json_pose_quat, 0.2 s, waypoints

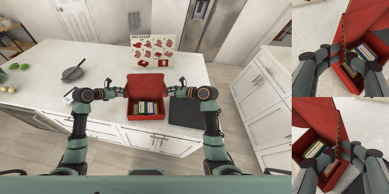R 564 -134 188, 57 59 -57, 64 -76 -15, 0, tips 0 -8 146, 12 8 146, -12 8 147. L 558 137 187, 58 -58 -57, -62 -77 15, 0, tips 0 8 146, 12 -8 146, -12 -8 146. Base. Head 0 52. Camera 126 1 687, 62 0 -79, 0 -100 0
{"right": {"position": [0.564, -0.134, 0.188], "rotation": [0.219, -0.844, -0.272, -0.407], "gripper": 0.000, "thumb": [0.000, -0.008, 0.146], "index": [0.012, 0.008, 0.146], "middle": [-0.012, 0.008, 0.147]}, "left": {"position": [0.558, 0.137, 0.187], "rotation": [0.214, 0.846, -0.263, 0.411], "gripper": 0.000, "thumb": [0.000, 0.008, 0.146], "index": [0.012, -0.008, 0.146], "middle": [-0.012, -0.008, 0.146]}, "base": [0.000, 0.000, 0.000], "head": [-0.001, 0.906]}

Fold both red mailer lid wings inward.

{"right": {"position": [0.558, -0.122, 0.181], "rotation": [0.235, -0.851, -0.185, -0.433], "thumb": [0.000, 0.004, 0.141], "index": [0.012, 0.002, 0.143], "middle": [-0.012, -0.003, 0.142]}, "left": {"position": [0.553, 0.124, 0.183], "rotation": [0.231, 0.851, -0.176, 0.438], "thumb": [0.000, -0.003, 0.140], "index": [0.012, 0.000, 0.143], "middle": [-0.012, 0.001, 0.143]}}
